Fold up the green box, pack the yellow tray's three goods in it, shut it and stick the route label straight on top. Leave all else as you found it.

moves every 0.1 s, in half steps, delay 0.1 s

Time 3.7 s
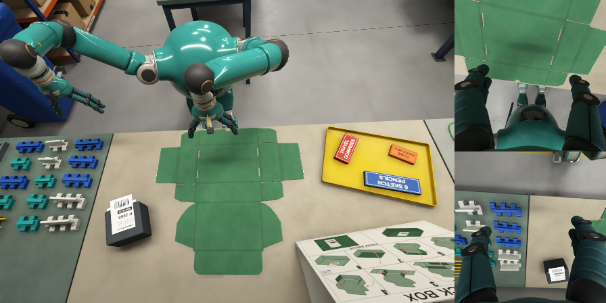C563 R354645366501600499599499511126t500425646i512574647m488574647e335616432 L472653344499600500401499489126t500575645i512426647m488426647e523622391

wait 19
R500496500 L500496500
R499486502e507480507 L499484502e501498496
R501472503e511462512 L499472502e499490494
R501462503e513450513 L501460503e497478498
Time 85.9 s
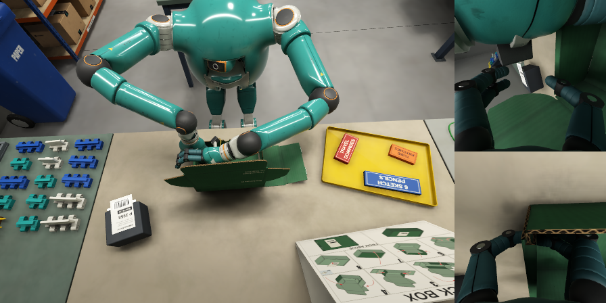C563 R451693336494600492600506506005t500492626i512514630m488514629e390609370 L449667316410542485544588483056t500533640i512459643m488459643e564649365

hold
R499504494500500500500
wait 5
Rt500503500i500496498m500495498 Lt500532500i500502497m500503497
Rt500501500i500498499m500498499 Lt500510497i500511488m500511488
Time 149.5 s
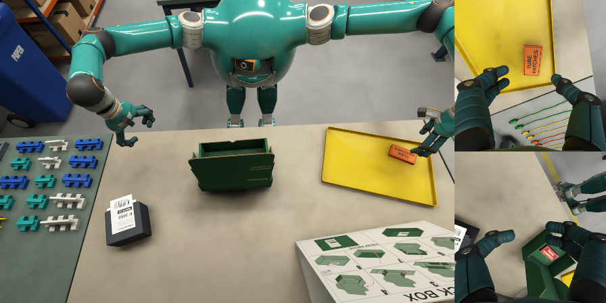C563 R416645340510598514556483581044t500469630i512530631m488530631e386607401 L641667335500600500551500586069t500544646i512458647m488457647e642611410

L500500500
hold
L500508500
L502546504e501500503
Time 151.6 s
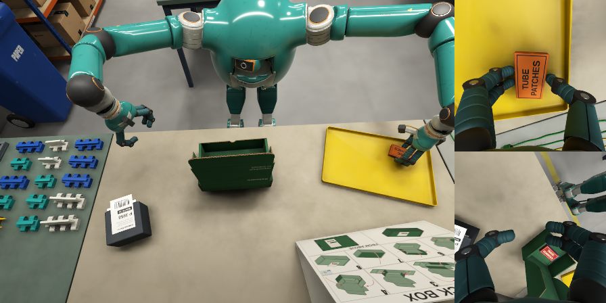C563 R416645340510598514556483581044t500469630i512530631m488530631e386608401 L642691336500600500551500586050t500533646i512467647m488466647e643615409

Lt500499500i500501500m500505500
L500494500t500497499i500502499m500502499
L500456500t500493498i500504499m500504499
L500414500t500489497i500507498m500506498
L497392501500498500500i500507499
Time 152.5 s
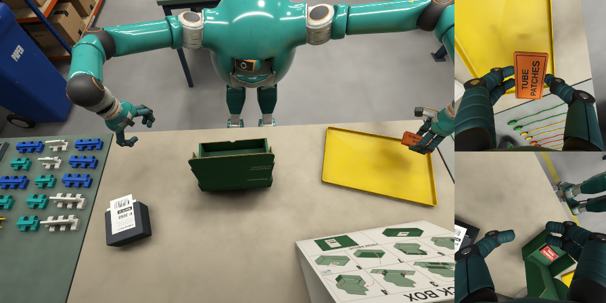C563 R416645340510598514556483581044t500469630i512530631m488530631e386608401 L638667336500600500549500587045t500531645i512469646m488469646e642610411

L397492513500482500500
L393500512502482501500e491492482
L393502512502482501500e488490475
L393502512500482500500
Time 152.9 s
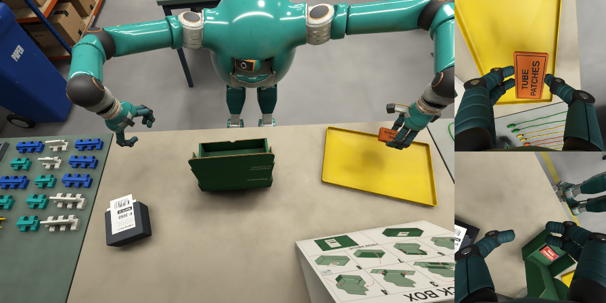C563 R416645340510598514556483581044t500469630i512530631m488530631e386608401 L617663339501600500537500593045t500531645i512469646m488469647e641609410

L395502513500482500500
L393500512499482502500
L393500512501482503500
L396502512501484503500e467492449
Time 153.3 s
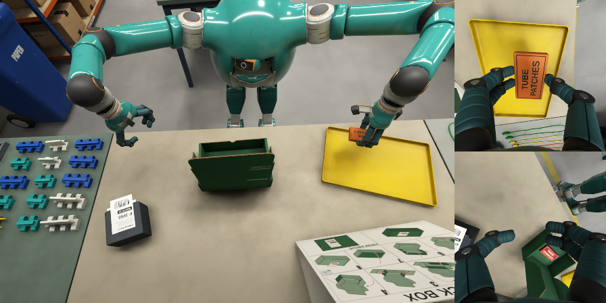C563 R416645340510598514556482581044t500469630i512530631m488530631e386607401 L593664342501600500525500597045t500531645i512469646m488469647e638608402

L396502512500482500500
L395500513500482500500
L395500513499482502500
L396502512499482502500
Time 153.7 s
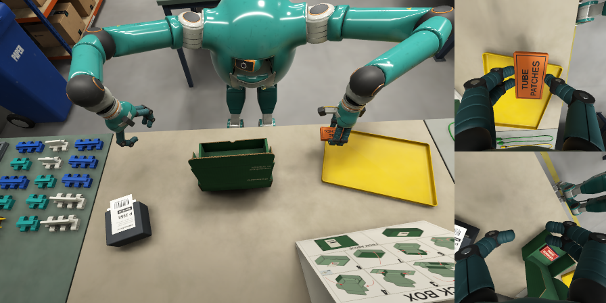C563 R416645340510598514556483581044t500469630i512530631m488530631e386608401 L570664345501600500512500599045t500531645i512469646m488469647e630607390

L393502512500484500500e435490439
L394500510502486501500e428488442
L395500506499488502500e423490446
L394502503499492502500e419496448
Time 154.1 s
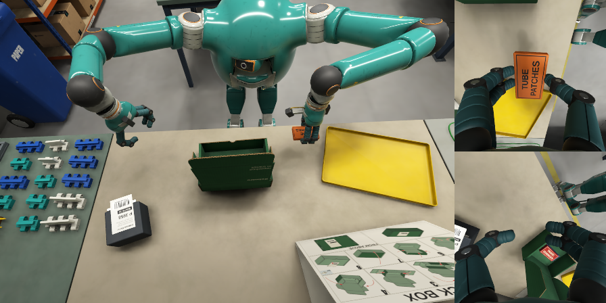C563 R416645340510598514556483581044t500469630i512530631m488530631e386608400 L547664347501600500500500600045t500531645i512469646m488469647e616605376

L395504502e410496451
L393504500
L392504499
L393504498
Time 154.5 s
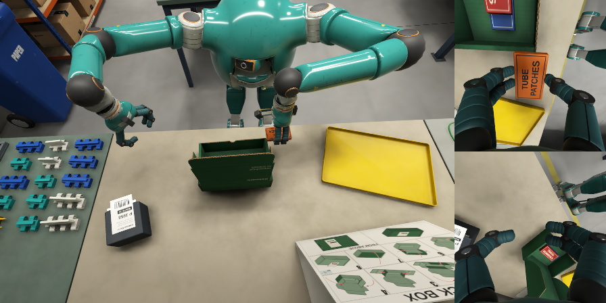C563 R416645340510598514556483581044t500469630i512530631m488530631e386608401 L524665348501600500496500600045t500531645i512469646m488469647e596604366

L397504496
L403506483e402504484
L413508465e407506491
L431512441e418516493
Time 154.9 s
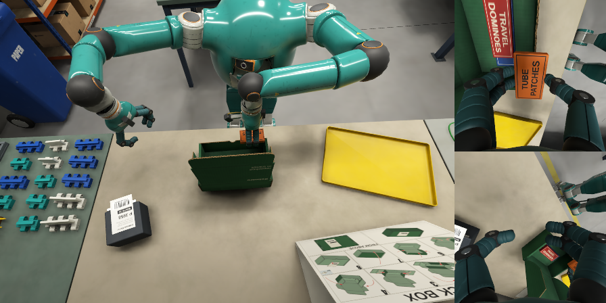C563 R416645340510598514556483581044t500469630i512530631m488530631e386608401 L501666346501600501496499600045t500531645i512469646m488469647e574606360

L450520428e433522496
L467536432
L476548445
L489560471
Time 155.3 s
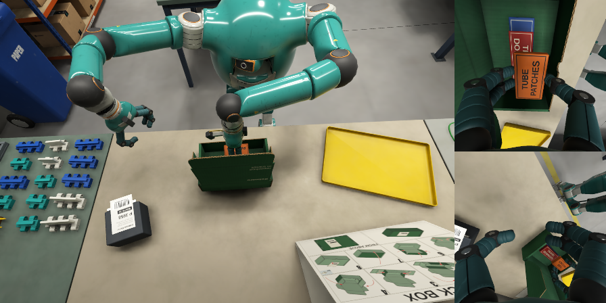C563 R416645340510598514556482581044t500469630i512530631m488530631e386608400 L489671333500600501496499600045t500531645i512469646m488469647e559610359

L497566491
L501550498
L501530498
L500512500
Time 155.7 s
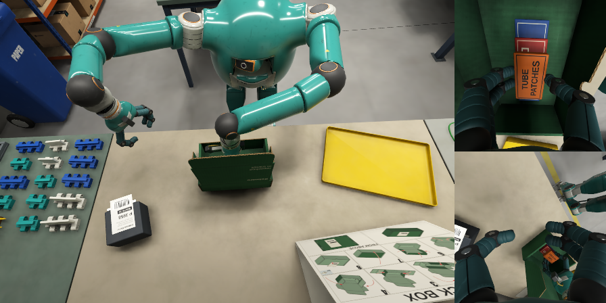C563 R416645340510598514556483581044t500469630i512530631m488530631e386608401 L487683329500600501496500600045t500531645i512469646m488469647e556618358

hold
hold
Lt500494499i500506499m500505499
L500496500t500498500i500502500m500502500
L500486500t500501500i500499500m500499500
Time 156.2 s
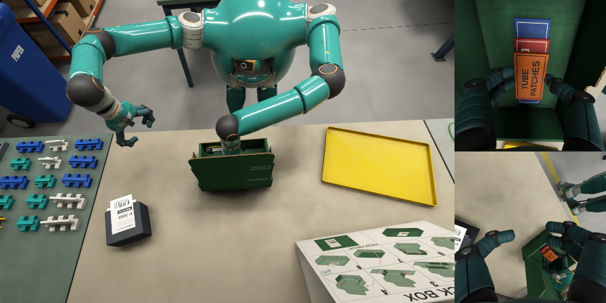C563 R416645340510598514556483581044t500469630i512530631m488530631e386608401 L487685329500600500496500600045t500531645i512469646m488469647e556619358

L502472501t500502500i500498500m500498500
L507444507501498503500t500503500i500496500m500496500
L516424516499498509500t500504500i500496500m500496500e543452505
L539432536499500519500t500506500i500495500m500495500
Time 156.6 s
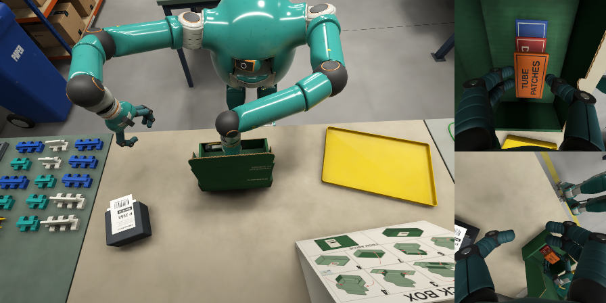C563 R415645340511598514556482581044t500469630i512530631m488530631e386608401 L488678330499600500496500600050t500534645i512466647m488466647e558616358

R503498499 L560456557500500529500t500505500i500496500m500496500
R519482489493490503500 L570472564500500536500
R539464478484480506500 L571480560499500538500t500502500
R549454470478474507500 L569490544500500539500
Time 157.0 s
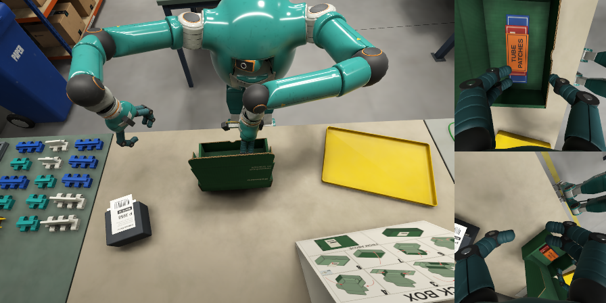C563 R417644339510599512554484582044t500469630i512530631m488530631e387607400 L498667340480598498496501600060t500539645i512462647m488462647e583610360

R553452468477472506500 L565498529501502537500
R554450466477472506500 L561506517501502537500
R554448466478472507500e530474477 L558510508500500536500e606532562
R555448465478472507500 L558512503499500538500e594526568
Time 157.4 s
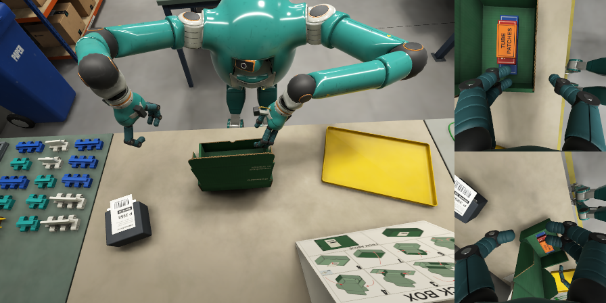C563 R428634332504600497537501593044t500469630i512530631m488530631e392604394 L512665347453588498496500600061t500540645i512461647m488462647e611616370

R554450466477472506500 L555510504500500536500e583526570
R554452466476470508500 L541510504501500527500e556524552
R554448466476470508500 L522504500499500516500
R551452467477472506500 L507504500
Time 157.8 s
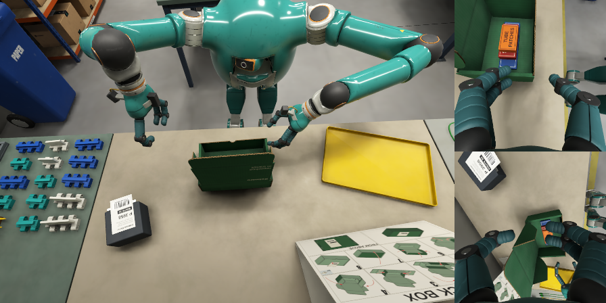C563 R440622325501598480515520597044t500469630i512530631m488530631e399598390 L523667348433574497496500600061t500540645i512461647m488461647e629621384

R554450466477474506500
R567472461483482503500 L497502501
R582490457490492500500 L497506501
R590500452491500499500e566488463 L498508499
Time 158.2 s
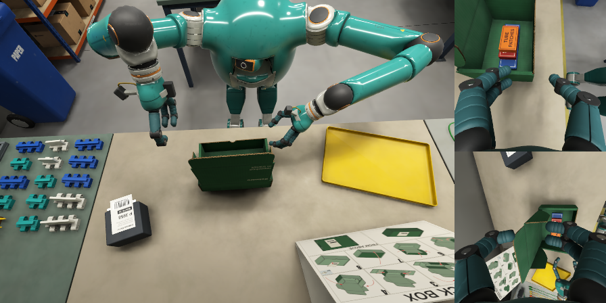C563 R453613317501594466497534594044t500469630i512530631m488530631e407595384 L524667348431572497496501600061t500540645i512461647m488461647e630622385

R592502453491502499500 L496508499
R592502456491500499500 L496506499
R591504455493500500500 L497506501502500501500
R592502453491500499500 L497506501
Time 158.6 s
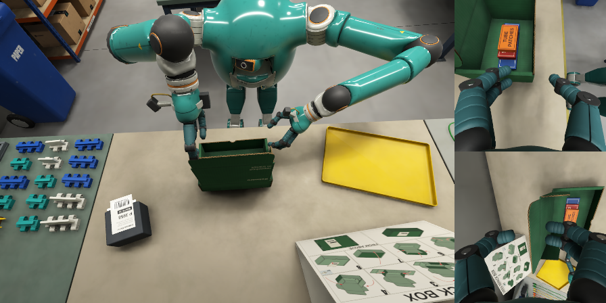C563 R473613307502592460496540592044t500469630i512530631m488530631e423593376 L523669348431572497496501600061t500540645i512461647m488461647e629623384

R592502453491500499500 L497506501
R592502453491500499500 L497506501
R587502457492500502500 L496506499
R557500473494500501500
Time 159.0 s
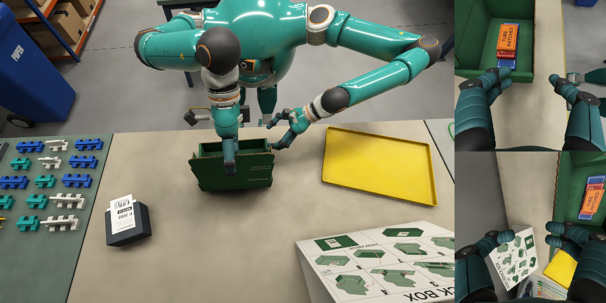C563 R493613296502590456497544589044t500469630i512530631m488530631e444593370 L522670348431572497496500600061t500540645i512461647m488461647e629624384

R521500490 L500502500
hold
hold
R499508502e489498502 L499514502
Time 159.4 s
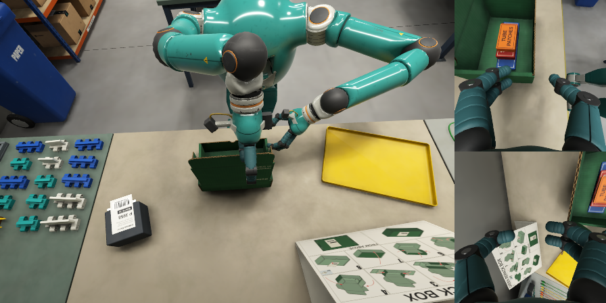C563 R500614293502589454497546588044t500469630i512530631m488530631e453593370 L522671348431572497496500600061t500540645i512461647m488461647e629624384

R501516503 L498530503
R499520504 L497532505
R501518503 L499524502
R501516503 L500516500
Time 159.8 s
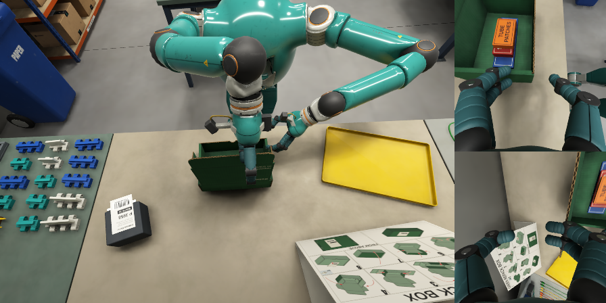C563 R500616293502588453497547588044t500469630i512530631m488530631e450594370 L521675348430572497496500600061t500540645i512462646m488461647e629626383

R501518503
R500520510500500500500 Li500499501
R499522519i500503501 Li500499501
R499524526i500504502m500504502
